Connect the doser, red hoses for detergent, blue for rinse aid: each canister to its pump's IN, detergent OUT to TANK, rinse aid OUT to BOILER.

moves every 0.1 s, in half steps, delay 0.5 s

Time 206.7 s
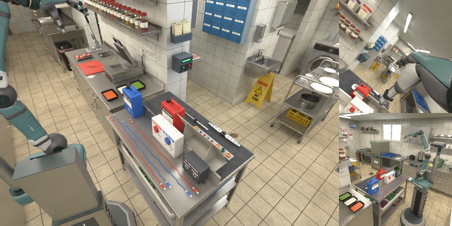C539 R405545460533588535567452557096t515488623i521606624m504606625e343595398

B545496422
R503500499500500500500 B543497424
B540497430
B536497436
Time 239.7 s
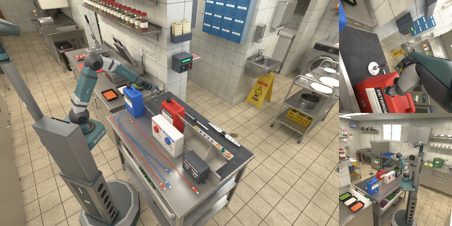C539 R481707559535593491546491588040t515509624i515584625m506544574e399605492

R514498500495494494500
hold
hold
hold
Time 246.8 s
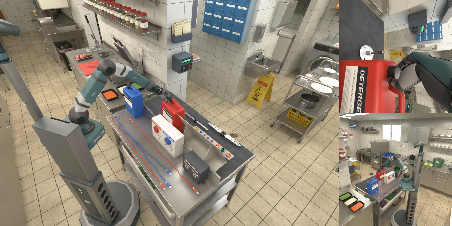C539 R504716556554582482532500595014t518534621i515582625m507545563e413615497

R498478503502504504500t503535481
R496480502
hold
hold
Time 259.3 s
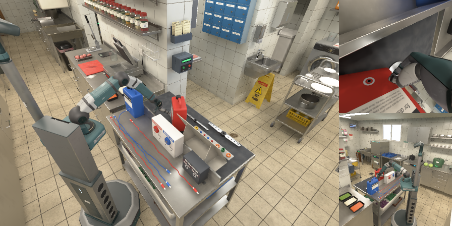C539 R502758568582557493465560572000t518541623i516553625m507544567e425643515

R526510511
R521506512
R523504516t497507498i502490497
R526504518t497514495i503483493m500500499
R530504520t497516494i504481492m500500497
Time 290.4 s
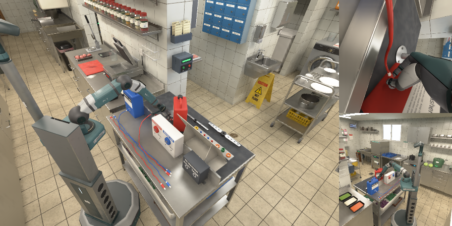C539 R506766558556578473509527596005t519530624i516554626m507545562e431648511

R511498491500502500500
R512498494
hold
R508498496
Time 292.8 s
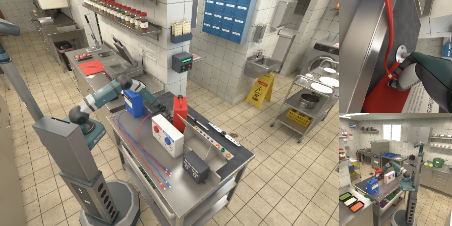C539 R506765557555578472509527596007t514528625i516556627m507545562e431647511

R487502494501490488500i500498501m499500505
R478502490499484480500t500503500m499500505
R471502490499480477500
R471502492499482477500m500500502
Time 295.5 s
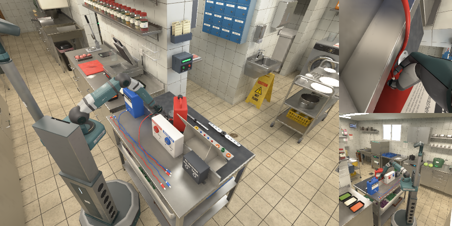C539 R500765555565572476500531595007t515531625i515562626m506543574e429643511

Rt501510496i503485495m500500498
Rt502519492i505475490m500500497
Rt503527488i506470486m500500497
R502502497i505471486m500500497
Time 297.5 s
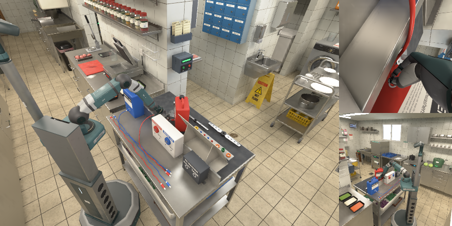C539 R505764555570568478500531595000t516536625i517553626m506545563e430645510

R497500508
R495502507500498500500
R498502503
hold
hold
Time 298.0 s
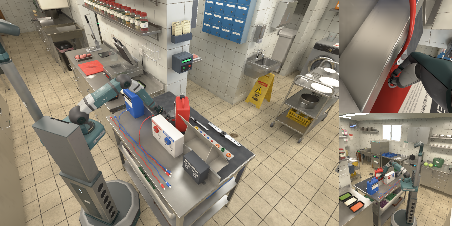C539 R505764555570568478500530595000t516536625i517553626m506545562e430645510

hold
hold
R500500500507506500500
R500500500513510499500
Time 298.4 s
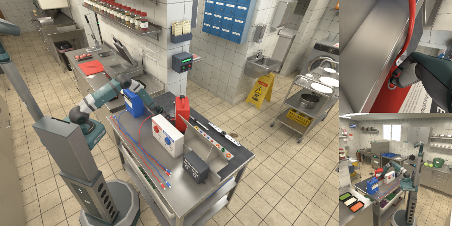C539 R505765556571567479499530595000t516536625i517553626m506545562e430645511

R498500499510508500500
R507500500
R558500504494500501500
R600498503488500499500
R568496503495500497500
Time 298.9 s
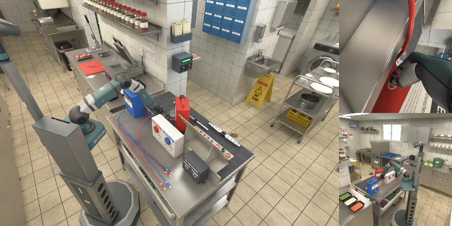C539 R505765556570568479502527596000t516536625i517553626m506545562e430645511

R507500497504500498500
R473500494
R479496495
R486500500t502523491i505476489
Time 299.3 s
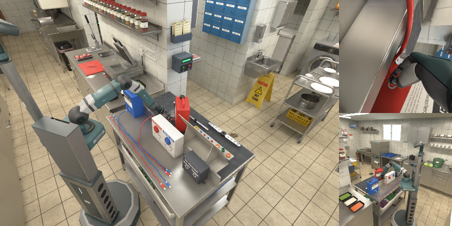C539 R509765556569569477504528596000t516536625i517552626m506545562e431647511

Rt501518494i503481493m500499502
Rt500512496i502487495m500499503
Rt500509498i501490497m500499504
Rt500509497m500499504
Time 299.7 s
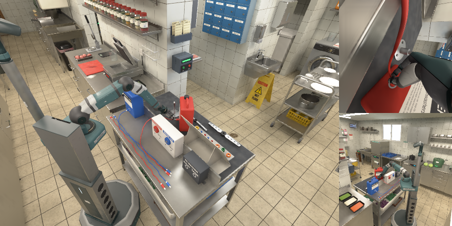C539 R514765556570568477505527596000t516536625i516553626m506545562e432649510

Rm500500504
R498498499500500500500m500500503
hold
Rm500500501
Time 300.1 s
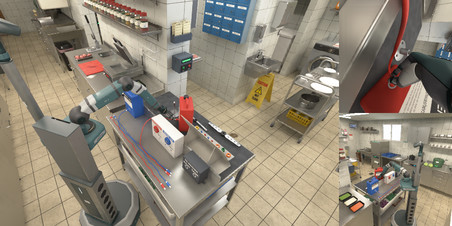C539 R513765556570568478504527596000t516537625i517553626m506544565e432649510

hold
hold
R500500500
hold
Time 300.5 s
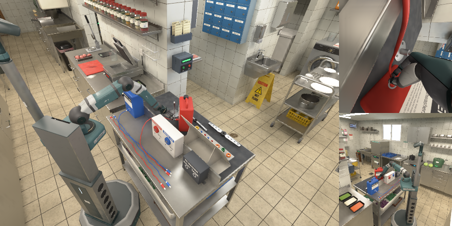C539 R513765556570568478504527596000t515536625i516553626m506544569e432650510

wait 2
Rt501509498m500500501
Rt501503499i501498499m500500502
Rt500495499i499509500m500500504
Rt500490499i498517500m500500504
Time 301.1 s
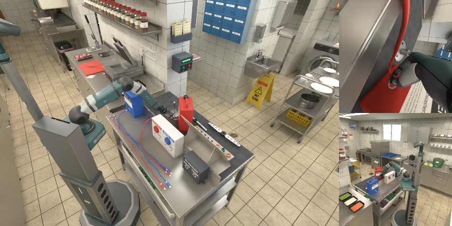C539 R513765556570568478504527596000t515536625i516553626m506544570e432650510

Rt500489500i498515499
Rt500493500i499509499
Ri500502499
hold
R497494501
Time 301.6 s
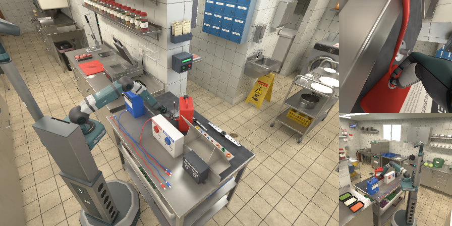C539 R513765556570568478504527596000t515535624i516556626m506544572e432650510

R489478502
R481462504500498500500
R475446505
R475438505499496502500
R475434505
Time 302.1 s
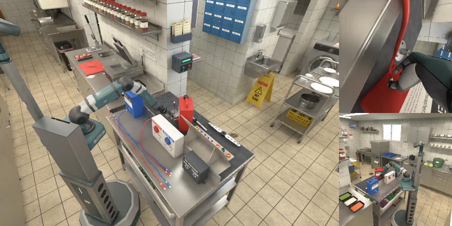C539 R513765556570568478504527596015t515526624i515568625m506544574e432650510

R478442504500498500500
R486466503500498500500
hold
hold
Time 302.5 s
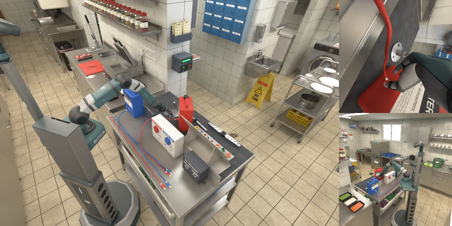C539 R510758557570568479503527596015t515526624i515568625m506544574e429643509

hold
R495478475503504499500t500501500i500501500
R488454450503508499500t501507499i501495499m500500499
R481434429504512501500t500503500i500497500m500499500
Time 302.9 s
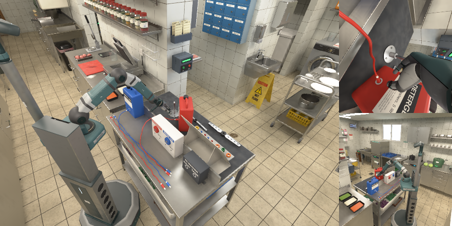C539 R505747558571568480501527596015t515526624i515568625m506544574e424633508

R479428418504514501500t501507499i501494499m500500499
R481426412504516501500t499499501i499500501m500500501
R483428408504518501500t500506499i500495499m500500499
R485440398506520499500t499498501i499503501m500500501
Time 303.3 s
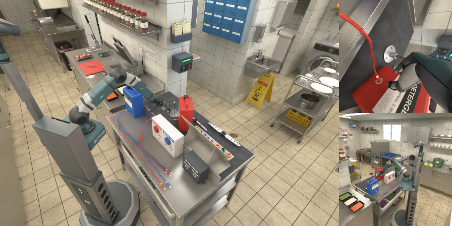C539 R505745557570568479502527596015t515526624i515568625m506544574e424632507

R489456388507524500500t500497500i500501500
R494474382507526500500
R496490378507528500500
R497498377508530498500t500499500
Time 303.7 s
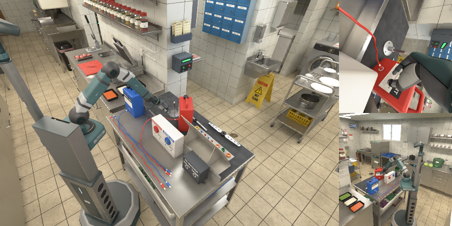C539 R500731541568569475511524597007t516532624i516563624m506543574e417617496

R499500378508530498500
R497500377507530497500
R498500375507532497500
R498498375507532497500
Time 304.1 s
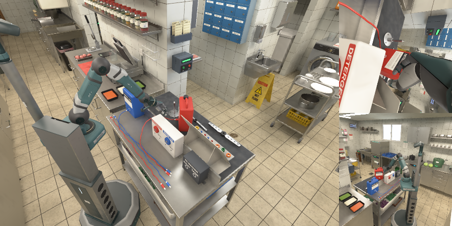C539 R497721519564570468527519595010t515529624i515565625m506543574e409607485

R498500375507532497500
R499508378508532496500
R499518381508532496500
R504544391505530496500
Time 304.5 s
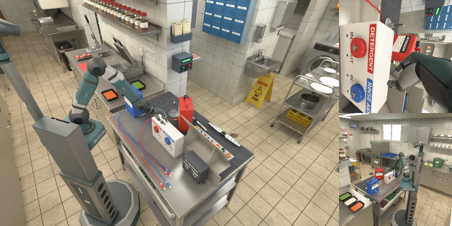C539 R496721494557571460546512588011t515528624i516564625m506543575e407604476

R508570406505526496500
R512592426503520495500
R512604440502516497500
R512604450502512497500
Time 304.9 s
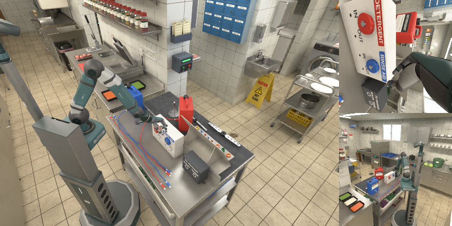C539 R494721470549573451566506575011t515528624i516564625m506543575e407603468

R512596455502512497500
R510584461502510497500
R507572466501508498500
R506560473501506498500
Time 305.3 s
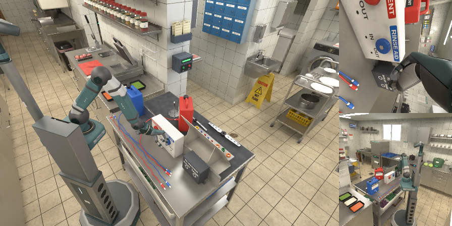C539 R495734451541574446578501562011t515528624i516565625m506543575e419611461

R505548479501506498500
R502526489
R499508497
R500500500
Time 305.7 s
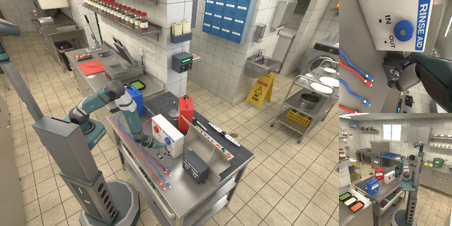C539 R498754441538574444584499555011t515528624i516565625m506543575e434628455

hold
hold
R507510490502504501500t500505500i500497500
R511520481503506502500
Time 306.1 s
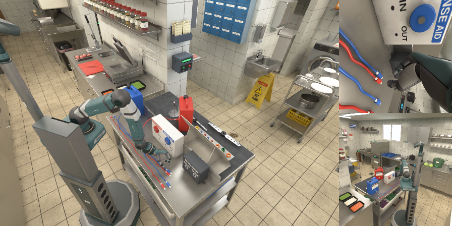C539 R498764437536574443586497552011t515528624i516565625m506543575e439637452

R515530474503508502500
R518532471503508502500t500504500i500497500
R517532475503506502500t500504500i500497500
R514530480502504501500i500497500
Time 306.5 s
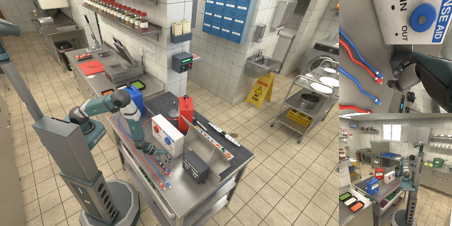C539 R499764437536574443586497552011t515528624i516565625m506543575e440637452

R508526488t500503500i500496500
R503520495t500500499i500501500
R503510499t501506498i501495498m500500499
R502504497500500500500t500499500i500498500
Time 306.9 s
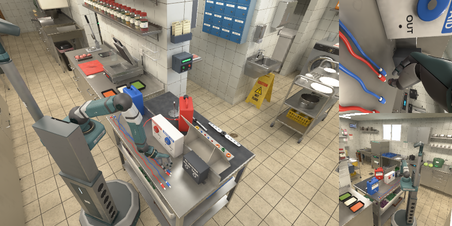C539 R501770432533576444588497547004t515533624i516562625m506543575e442642449

R506502492500502500500t501505499i501495499
R512502486m500500498
R515500481500504500500m500500497
R516500477500504500500
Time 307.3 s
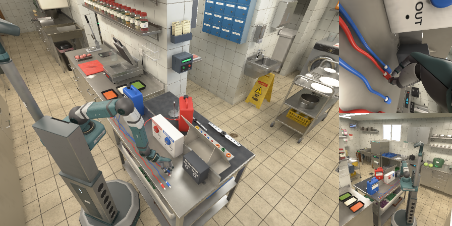C539 R503776429531576443589498545000t515537624i516558625m506543575e444647447

R515502479500504500500i500497499m500500498
R514502480
R509502487500502500500m500500499
R506502492m500500499
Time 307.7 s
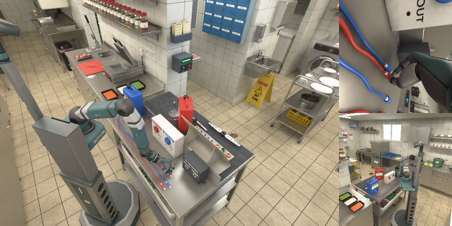C539 R505776427531576443589498545000t515539623i517555624m506544573e444648446

hold
hold
hold
R499498502498498499500t500502500i500499500
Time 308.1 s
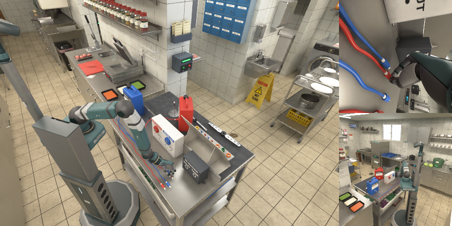C539 R508776423529576442590497543000t515539623i516555624m506544571e444649444

R497494505497498498500t500499500i500499500
R493494510495496497500t500497500i500502500
R491498513492494497500t500492500i499508500m500500501
R490502510492494497500t500490501i499511501m500500502
